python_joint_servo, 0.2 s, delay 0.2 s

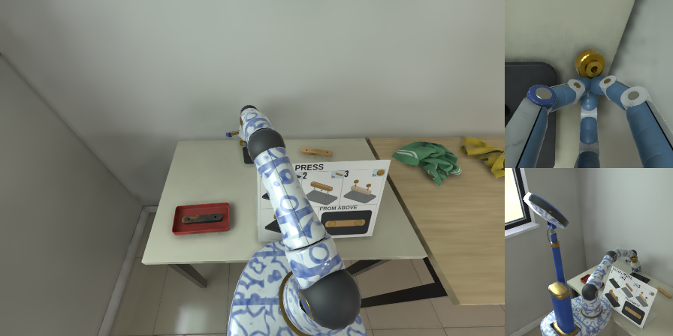R joints -22 68 -18 52 21 41 19, 756 169 878, 36 7 -93, 91 -27 33, 0, tips 0 -5 147, 4 5 148, -7 4 146. Torso joints 578. Base. Head -1 52. Camera 15 150 1595, 62 -1 -79, -1 -100 0
arm.servo_j([-0.380, 1.185, -0.310, 0.914, 0.370, 0.709, 0.331])
arm.gripper.move(0.000)
arm.move_thumb(0.000, -0.005, 0.147)
arm.move_index(0.004, 0.005, 0.148)
arm.move_middle(-0.007, 0.004, 0.146)
torso.move(0.578)
base.move(0.000, 0.000, 0.000)
head.move(-0.014, 0.904)

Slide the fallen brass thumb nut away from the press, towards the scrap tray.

arm.servo_j([-0.400, 1.191, -0.276, 0.896, 0.302, 0.692, 0.155])
arm.move_thumb(0.000, 0.003, 0.143)
arm.move_index(-0.006, -0.004, 0.141)
arm.move_middle(0.002, -0.001, 0.141)
head.move(-0.016, 0.903)
